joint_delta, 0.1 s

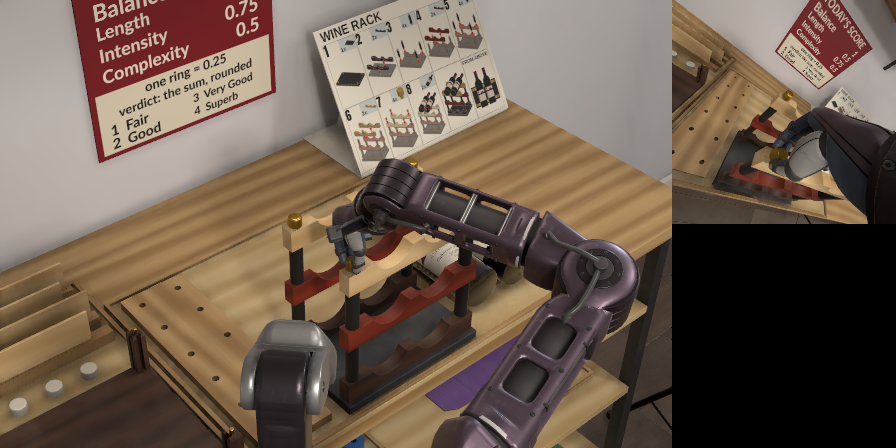R joints 131 65 -117 107 -96 68 -137, 511 -280 290, 0 -1 -100, 100 0 0, 13, tips 13 25 104, 20 50 105, 6 52 106, -8 36 47, -18 35 43. Torso joints 681. Base. Camera -503 200 1209, 72 -33 -61, -41 -91 -1

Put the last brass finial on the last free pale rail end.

R500500500500500500500487t500508498i500497499m500495498r500500500l500499501 B500500500
